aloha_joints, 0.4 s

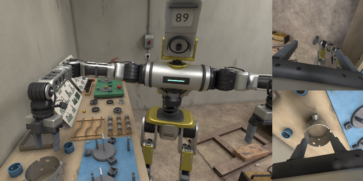R joints 118 79 -117 97 -87 82 16, 431 -451 153, 15 0 -99, -1 100 0, 63. L joints 102 84 -83 134 -76 102 -113, 290 310 205, 0 0 -100, 27 -96 0, 110. Torso joints 430. Base. Camera 803 -48 571, -90 -18 -40, -20 98 1
[1.782, 1.468, -1.455, 2.332, -1.327, 1.786, -1.976, 1.00, 2.060, 1.384, -2.048, 1.685, -1.522, 1.425, 0.277, 0.57, 0.430, 0.000, 0.000, 0.000]

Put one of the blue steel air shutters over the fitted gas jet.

[1.783, 1.468, -1.455, 2.333, -1.327, 1.786, -1.975, 1.00, 2.013, 1.399, -2.042, 1.545, -1.502, 1.379, 0.052, 0.57, 0.430, 0.000, 0.000, 0.000]
